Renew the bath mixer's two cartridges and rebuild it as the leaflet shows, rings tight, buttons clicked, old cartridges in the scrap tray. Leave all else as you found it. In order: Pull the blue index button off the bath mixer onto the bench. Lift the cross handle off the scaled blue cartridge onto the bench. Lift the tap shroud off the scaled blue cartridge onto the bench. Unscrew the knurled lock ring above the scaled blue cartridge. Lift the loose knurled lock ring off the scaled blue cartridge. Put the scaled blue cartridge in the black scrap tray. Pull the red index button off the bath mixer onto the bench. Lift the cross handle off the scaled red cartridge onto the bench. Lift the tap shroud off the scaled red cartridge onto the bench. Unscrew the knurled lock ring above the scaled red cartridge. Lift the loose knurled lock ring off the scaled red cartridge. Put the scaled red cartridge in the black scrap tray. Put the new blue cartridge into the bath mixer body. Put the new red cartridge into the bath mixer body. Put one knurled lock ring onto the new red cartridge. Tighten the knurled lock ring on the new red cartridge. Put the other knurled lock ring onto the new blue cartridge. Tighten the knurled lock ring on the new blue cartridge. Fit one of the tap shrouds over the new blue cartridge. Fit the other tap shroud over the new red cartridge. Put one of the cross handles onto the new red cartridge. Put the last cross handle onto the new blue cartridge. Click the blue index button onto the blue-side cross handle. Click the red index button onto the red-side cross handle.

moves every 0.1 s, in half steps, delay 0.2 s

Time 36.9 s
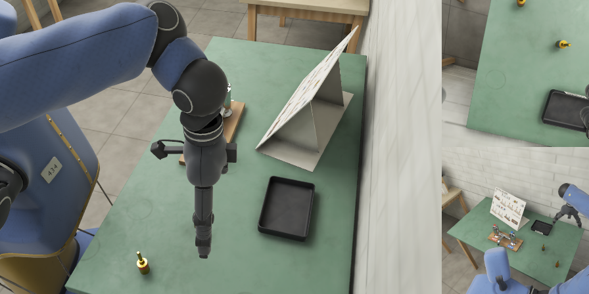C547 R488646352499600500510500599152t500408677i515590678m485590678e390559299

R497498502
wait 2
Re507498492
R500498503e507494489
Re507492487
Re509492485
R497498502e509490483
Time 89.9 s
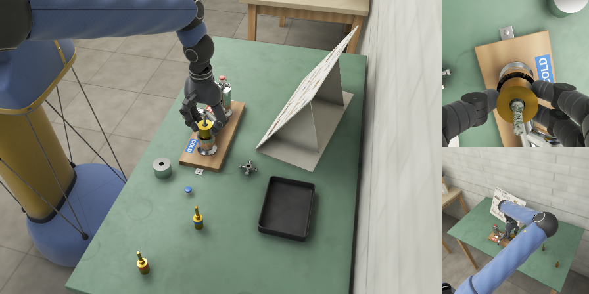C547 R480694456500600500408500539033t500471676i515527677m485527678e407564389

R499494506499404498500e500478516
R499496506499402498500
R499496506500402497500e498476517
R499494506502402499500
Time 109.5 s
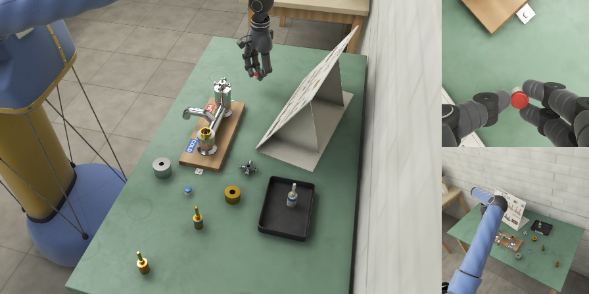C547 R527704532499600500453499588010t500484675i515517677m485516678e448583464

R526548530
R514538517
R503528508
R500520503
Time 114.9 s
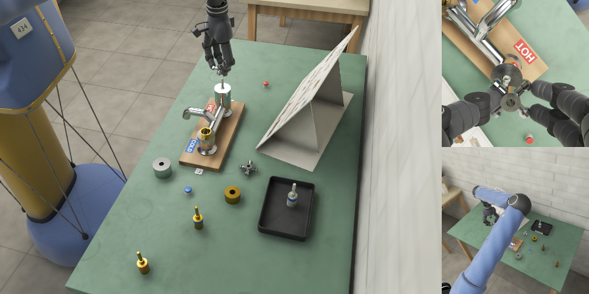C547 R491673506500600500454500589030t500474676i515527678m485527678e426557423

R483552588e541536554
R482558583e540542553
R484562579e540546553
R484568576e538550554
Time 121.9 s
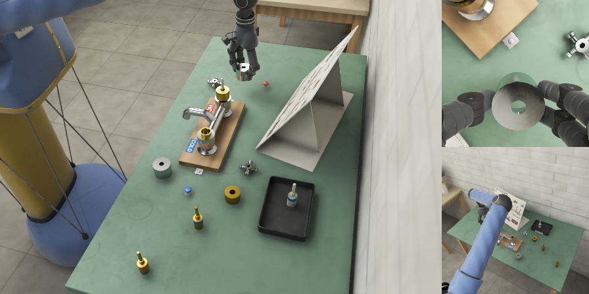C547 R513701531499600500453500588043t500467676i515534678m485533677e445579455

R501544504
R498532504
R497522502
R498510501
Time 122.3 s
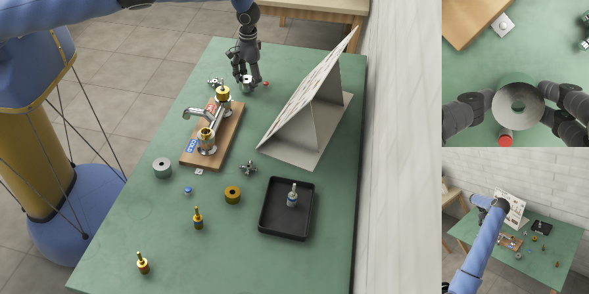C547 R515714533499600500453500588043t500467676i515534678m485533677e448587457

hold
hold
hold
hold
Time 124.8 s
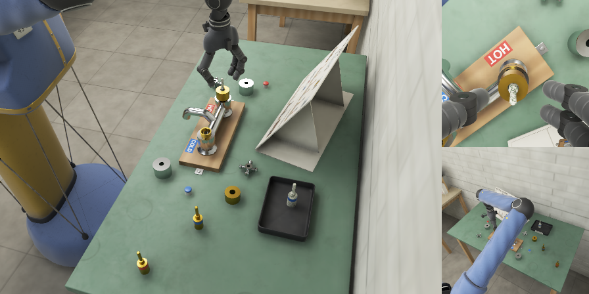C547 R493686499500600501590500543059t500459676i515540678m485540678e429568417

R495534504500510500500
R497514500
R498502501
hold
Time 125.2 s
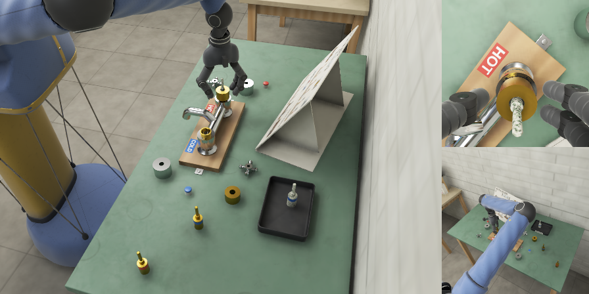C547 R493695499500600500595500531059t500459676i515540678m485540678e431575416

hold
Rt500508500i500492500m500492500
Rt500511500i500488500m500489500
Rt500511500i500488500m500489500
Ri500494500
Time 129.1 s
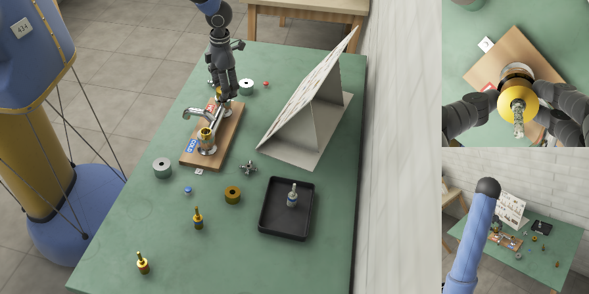C547 R492695499500600500554500416032t500473676i515528678m485528677e420534454

R502496503500500500500t500523491
Rt500511497i500490498m500491498e509514485
R501496504500502500500t500500499i500501500m500501500e510518474
R501498504502504499500t500499500i500502500m500502500e510520474
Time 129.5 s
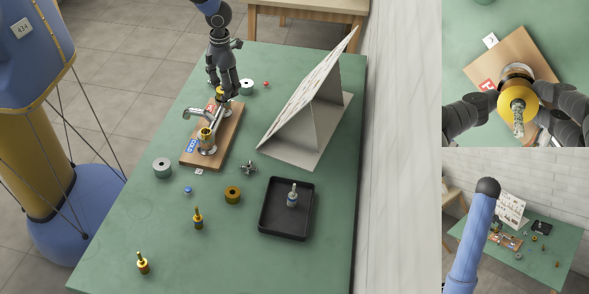C547 R492695499500600500557500418033t500472676i515528678m485528677e420535453

R501498504502510499500t500498500i500503500m500503500e512524467
R501498504500546500500t500497500i500504500m500503500e517538454
R501498504500584500500m500503500
R498498501501600502500
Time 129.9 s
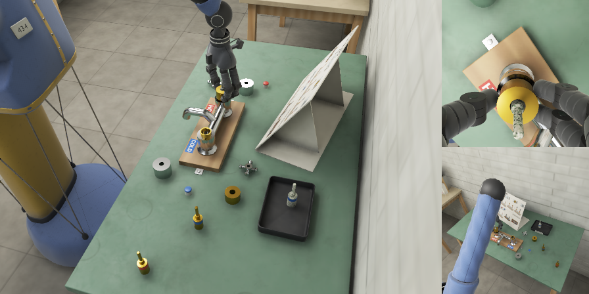C547 R493695500500600500550500413039t500469676i515531678m485531678e422539446

R500496503500604500500t500499500
R500498503500604500500t500498500i500501500e516538469
R501498502500602500500
R501498502500600500500t500498500
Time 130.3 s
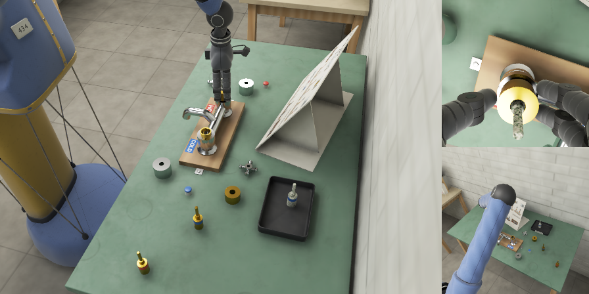C547 R493695500500600500476500403044t500467676i515533678m485533678e425547436

R500498500500598500500e515540470
R498498501501598502500
R498498501501598502500e513536477
R499498498498596501500
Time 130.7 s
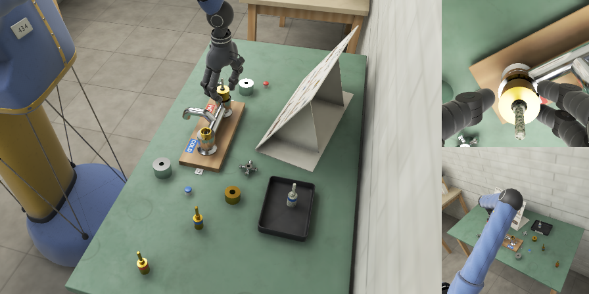C547 R494695499500600500415501447046t500465676i515534678m485533678e427555428

R498498501498596501500
R497498500500598500500e510538477
R497498500500598500500
R497498500500598500500
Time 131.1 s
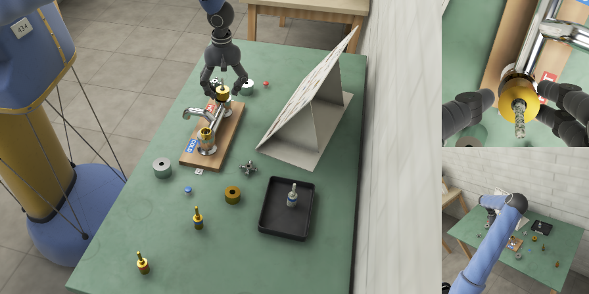C547 R494695499500600500402500520046t500465676i515534678m485533678e429562423

R498498501500598500500e509536483
R497498502500596500500
R495498504501596502500e509534485
R496498501501598502500
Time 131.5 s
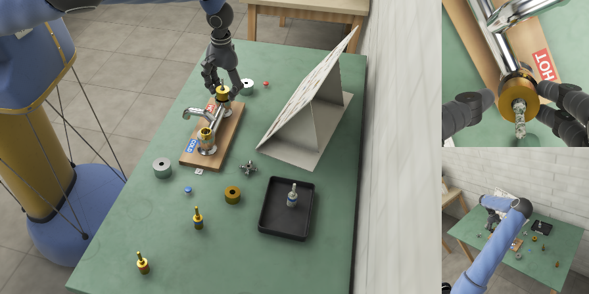C547 R494695498501600500442500582046t500465676i515534678m485533678e430569419

R497496500500596500500e508532488
R496500501498594501500
R495498504500594500500e507528492
R497498505500594500500
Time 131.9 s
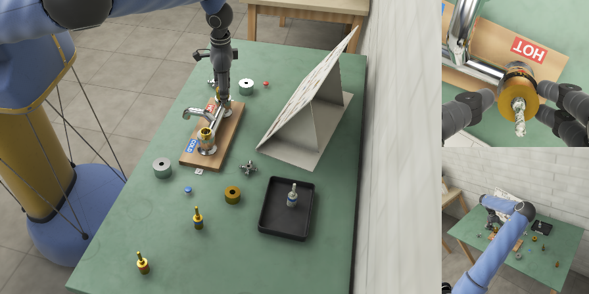C547 R493695498500600500513500599046t500465676i515534678m485533678e431576415

R497496502500592500500
R497498502501592502500e507530492
R497500505501592502500
R498498504500568500500
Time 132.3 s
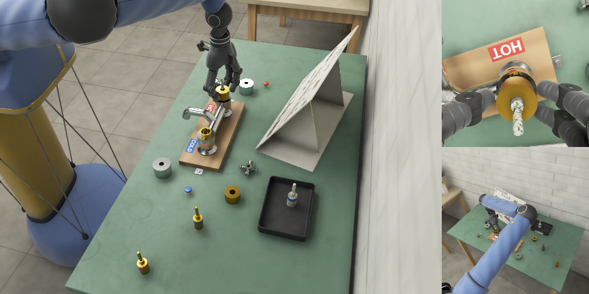C547 R493695498500600500575500566046t500465676i515534678m485533678e432582413

R497498502500530500500
hold
hold
Ri500499500
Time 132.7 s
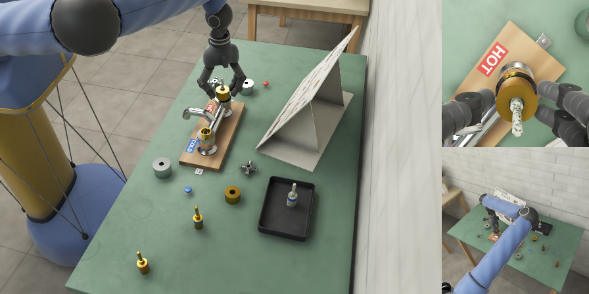C547 R493695499500600500595500531046t500465676i515534678m485533678e433584412

R500498503t500508500i500495500m500492500e501490507
Rt500510500m500491500e499478511
R498496504499498498500t500504500i500495500m500496500
R497496502499490498500t500498500i500495500m500501500e498484507
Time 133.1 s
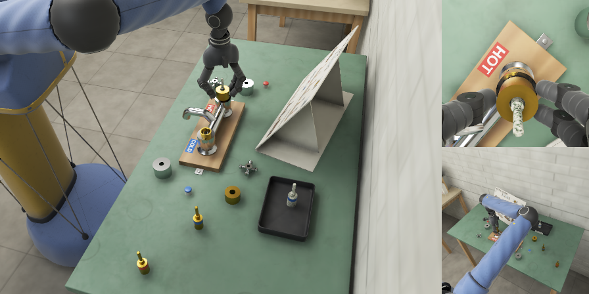C547 R493695499500600500595500532037t500470676i515530678m485528678e433581413

R500498503500458500500t500501500i500499500m500499500e496478508
R500498503500424500500t500512497i500493498m500491498
R500498500500410500500t500522493i500487496m500485496e495476509
R500496500500406500500t500529489i500479493m500479493
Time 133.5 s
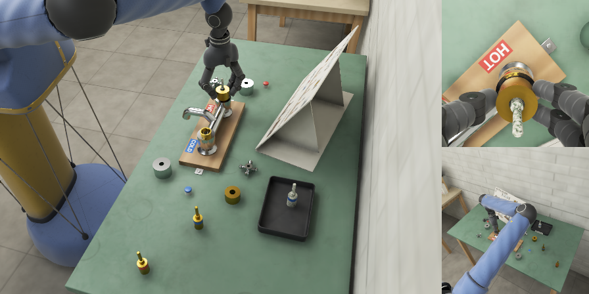C547 R493695499500600500580500559036t500470677i515529678m485528678e432577415

R501496502499408498500t500527489m500479493
R501496502499414498500t500527489i500479493m500478493e497478512
R501496502500416500500e499488508
R501496502500412500500
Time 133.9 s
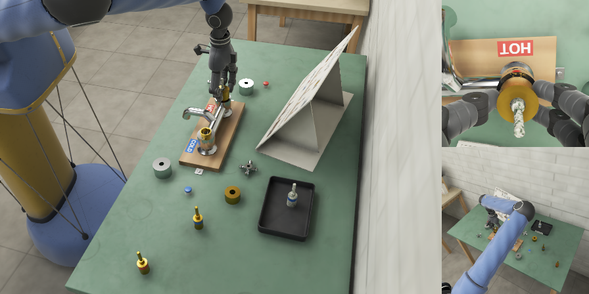C547 R493695498500600500523500597033t500472676i515528678m485527678e430571418

R501496502499406498500
R501496502499404498500
R501496504499402498500e497472522
R501496504499402498500
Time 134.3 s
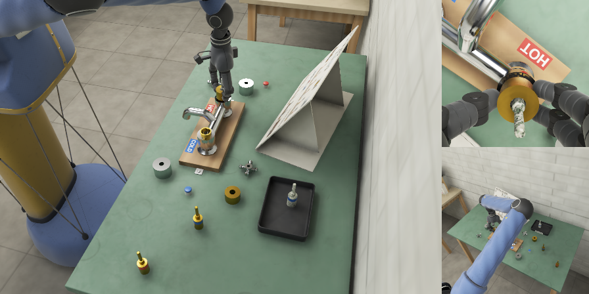C547 R493695498500600501454499589033t500472676i515529678m485527678e430567420

R501496504499402498500e497468528
R501496504499404498500
R501496504499404498500
R500496503499402498500e495470529
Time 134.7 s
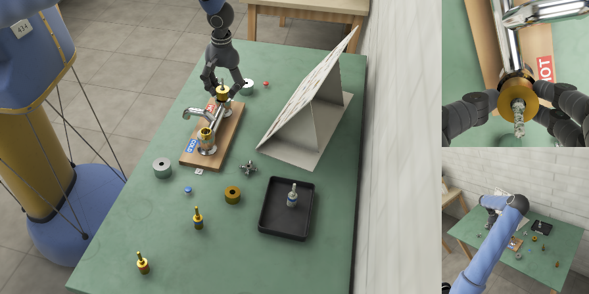C547 R494695499500600501406500534033t500472676i515529678m485527678e428559425

R500496503499402498500
R501496504499402498500
R500496503500400497500e492468532
R500496503500398497500
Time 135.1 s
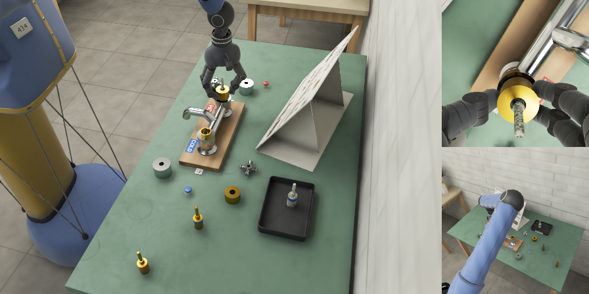C547 R493695499499600500408499460033t500472676i515529678m485528678e427552432

R500496503500398497500
R500496503500398497500e490470536
R500496503500398497500
R500496503500398497500
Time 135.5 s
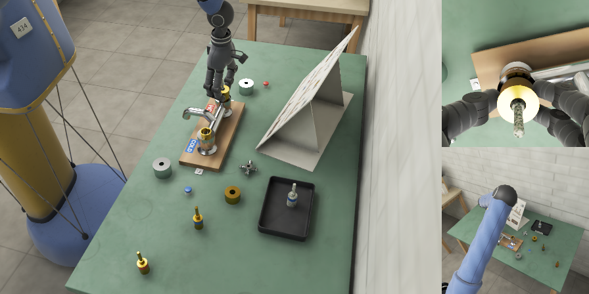C547 R493695499499600500463500407033t500472676i515529678m485528678e424544440

R500496503500398497500
R500496503500398497500e491472543
R500496503500416500500
R502496503500458500500
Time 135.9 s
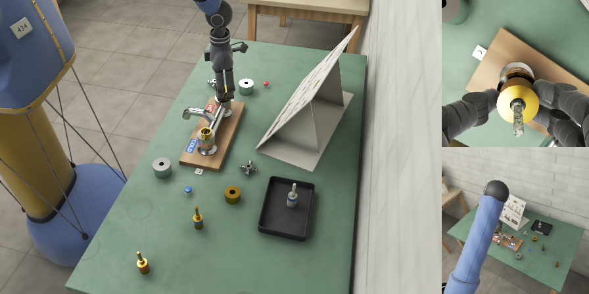C547 R492695499500600500540500408033t500472676i515529678m485528678e421537449

R502496503502490499500
hold
hold
Rt500515495i500488496m500488496e505512491
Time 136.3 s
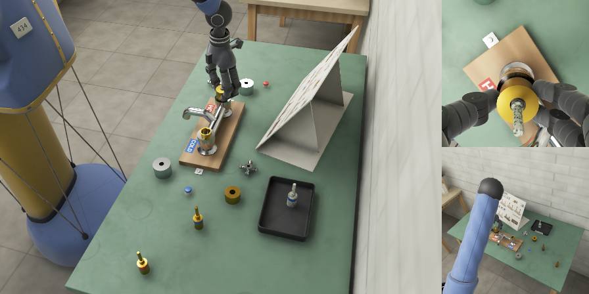C547 R492695499500600500557500418033t500472676i515528678m485527678e421535451

Rt500501500i500499500m500499500e508518481
R502496506500504500500t500499500i500501500m500501500e510520477
R502496506500510500500t500498500i500503500m500503500e514526469
R501498504502546499500t500498500i500504500m500503500e517538454
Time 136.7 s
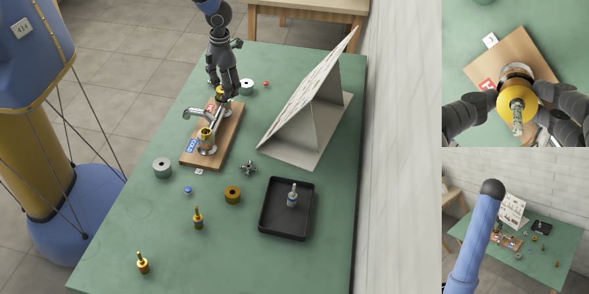C547 R493695499500600500556500417037t500470677i515529678m485529678e421537448

R500500503500584500500t500496500i500504500m500504500
R498498501500600500500t500496500
R500498503500602500500
R500498503500602500500
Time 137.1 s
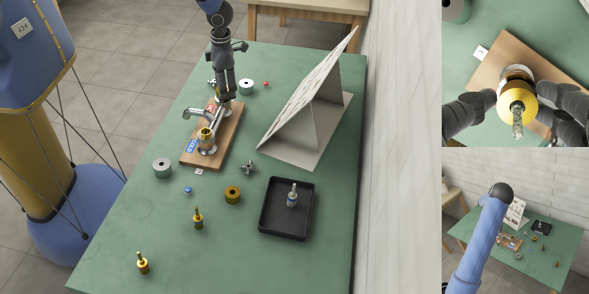C547 R493695499500600500506500400045t500466677i515533678m485534678e424545439

R500498503500600500500e513536472
R501498502500598500500
R498498501500596500500
R498498501500596500500e513538474
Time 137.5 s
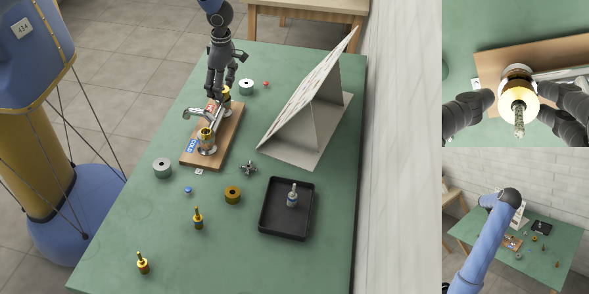C547 R494695499500600500434500425047t500465677i515534678m485534678e426552431

R500498500500598500500
R500498500501598502500e511536478
R497498500501598502500
R497496500498596501500
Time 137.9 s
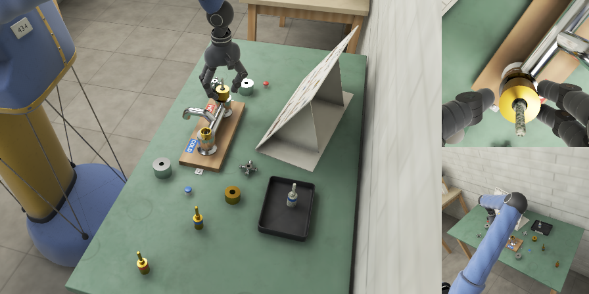C547 R494695499500600501400500490047t500465677i515534678m485534678e428560425

R498498501498596501500
R498498501500598500500e509534483
R496500501500598500500
R496498501500596500500
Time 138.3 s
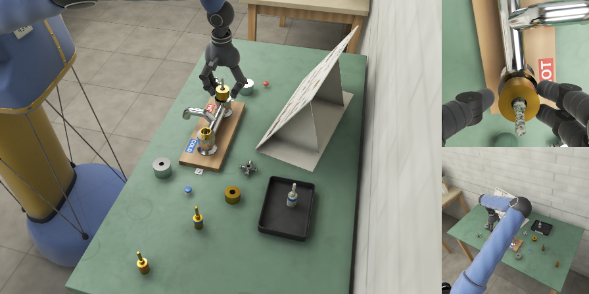C547 R494695498500600500421500561047t500465677i515534678m485534678e430567420

R496498501500596500500e507534487
R498496501500594500500
R497498502501594502500e507530489
R495498504501594502500
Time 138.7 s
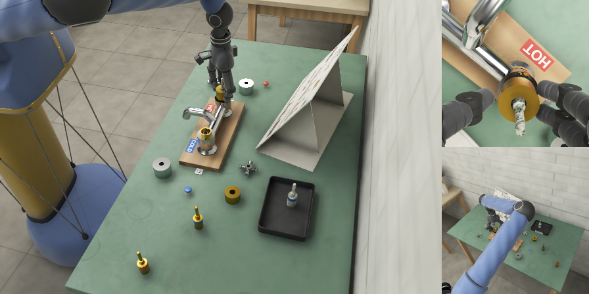C547 R493694498500600500482500598047t500465677i515534678m485534678e431574416

R495498504500592500500
R496498501500592500500e507530492
R497498502500594500500
R495498504500594500500
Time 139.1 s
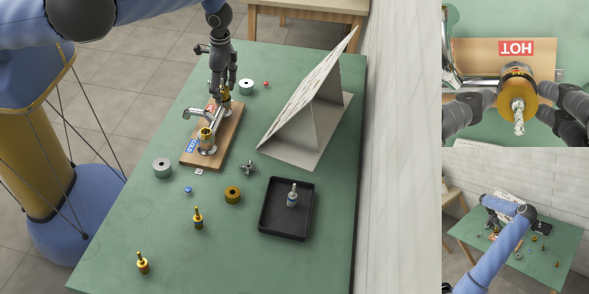C547 R493694498500600500552500586047t500465677i515534678m485534678e432580413

R497498505500592500500e506526495
R498498504501574502500
R498498504500538500500
hold
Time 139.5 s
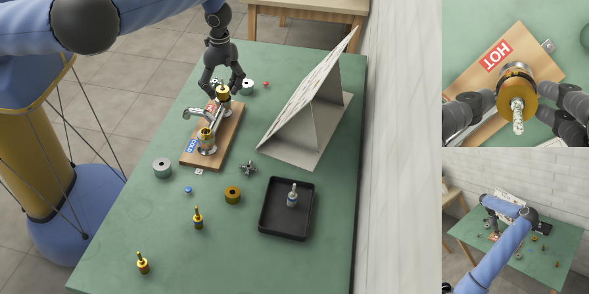C547 R493694499500600500594500535047t500465677i515534678m485534678e433585412

hold
hold
Rt500505500i500495500m500494500e500494503
R498498501500498500500e499482508
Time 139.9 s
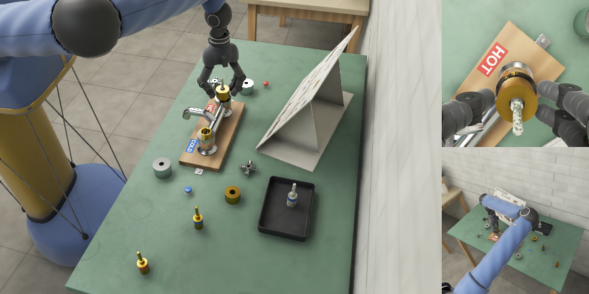C547 R493695499500600500595499531047t500465677i515534678m485534678e433585412

Rt500505500i500495500m500494500e497478510
R497496502500492500500t500505500i500495500m500494500e498484507
R498496501500458500500t500501500i500495500e498484507
R500496500500424500500t500510497i500492498m500492498
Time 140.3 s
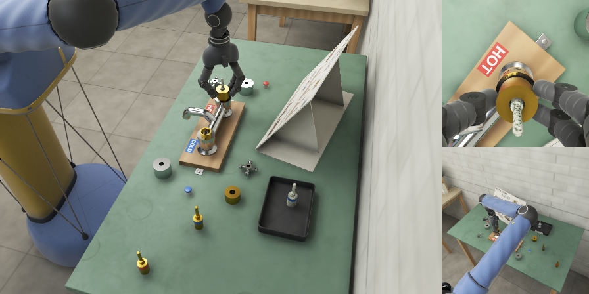C547 R492695499500600500594500534036t500470677i515529678m485528679e432580414

R500498500500410500500t500520493i500486495m500485495e496476511
R500498500499406498500t500526490i500481493m500481493
R500496500499404498500t500524490
R501496502500404500500t500525490i500480493m500480493e497474515
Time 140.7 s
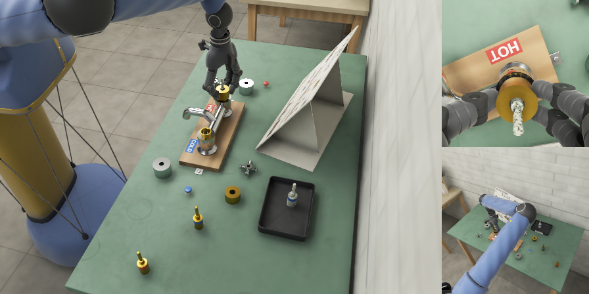C547 R493695498500600500554500584032t500472676i515527678m485526678e431575416

R501496502498406501500
R501496502499410498500t500526490e500490510
R501496502499414498500
R501496502499414498500
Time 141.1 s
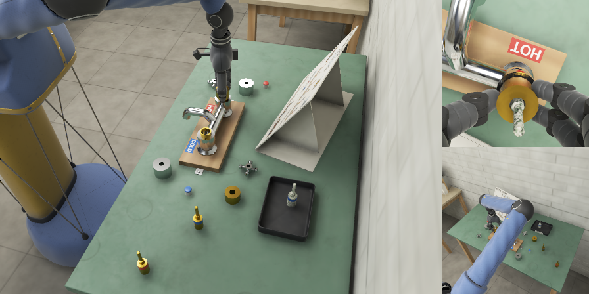C547 R493695498500600500485500599032t500472676i515527678m485526678e430570418

R501496502499408498500
R501496504499404498500e497472522
R501496504499402498500
R501496504499402498500e496468527
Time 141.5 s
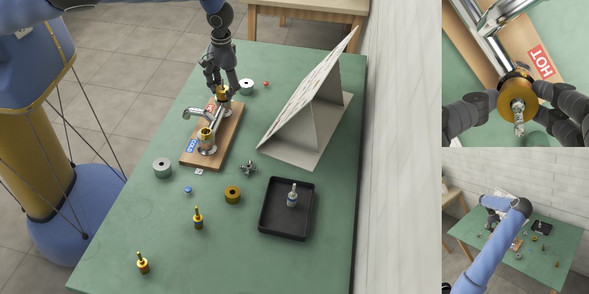C547 R493695499500600501425499566032t500473676i515527678m485526678e429564421

R501496504499402498500t500524491
R501496504499402498500
R501496504499402498500e494468528
R500496503500402497500
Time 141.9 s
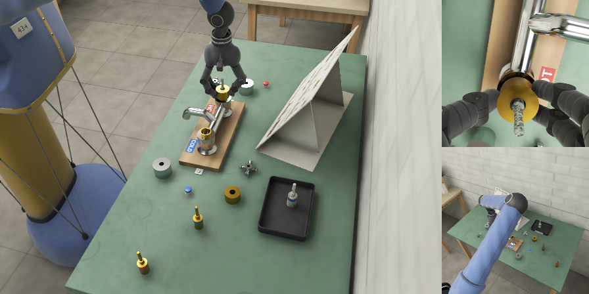C547 R494695499499600500400499496032t500473676i515528678m485527678e428557427

R500496503500402497500e491468530
R500496503500404497500
R501496504500402497500
R501496504499398498500
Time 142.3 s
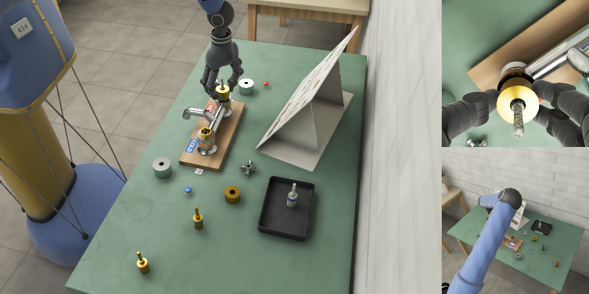C547 R493694499499600500429500429032t500473676i515527678m485527678e426549434

R500496503500398497500e490466539
R500496503500398497500
R500496503500398497500
R500496503502398499500
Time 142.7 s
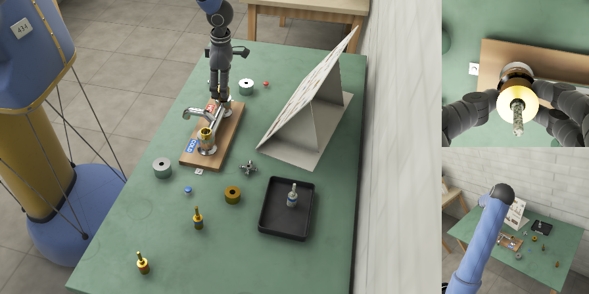C547 R493694499500600500500500400032t500472676i515527678m485526678e423542443

R500496503500414500500
R501496504499454498500
R501496504502486499500
hold
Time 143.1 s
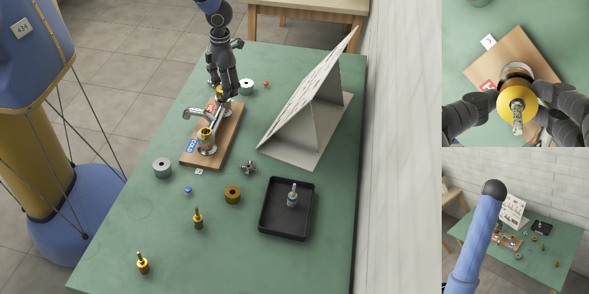C547 R492694499500600499556500417032t500472676i515527678m485526678e421537449

hold
Rt500515495i500488497m500488496
R502496506499504498500t500503500i500498500m500498500e507512489
Rt500499500i500501500m500501500
